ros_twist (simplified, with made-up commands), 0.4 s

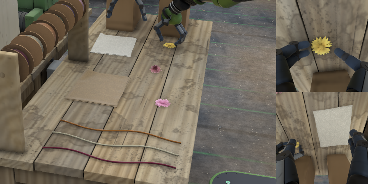R 669 -138 152, -1 0 -100, 100 0 -1, 126, tips 0 -75 146, 12 74 147, -12 74 147. L 497 -235 21, 0 0 -100, 97 -26 0, 56, tips 0 37 134, 12 -36 135, -12 -36 136. Camera 315 1612 781, 14 -86 -48, -98 -19 5

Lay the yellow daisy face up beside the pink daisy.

right_twist: {linear: {x: 0.000, y: 0.000, z: 0.000}, angular: {x: 0.00, y: 0.00, z: 0.00}}
right_gripper: {position: 0.126}
right_thumb: {thumb_x: 0.000, thumb_y: 0.000, thumb_z: 0.000}
right_index: {index_x: 0.000, index_y: 0.000, index_z: 0.000}
right_middle: {middle_x: 0.000, middle_y: 0.000, middle_z: 0.000}
left_twist: {linear: {x: -0.003, y: -0.004, z: -0.025}, angular: {x: 0.00, y: 0.00, z: 0.00}}
left_gripper: {position: 0.055}
left_thumb: {thumb_x: 0.000, thumb_y: 0.000, thumb_z: 0.000}
left_index: {index_x: 0.000, index_y: 0.000, index_z: 0.000}
left_middle: {middle_x: 0.000, middle_y: 0.000, middle_z: 0.000}
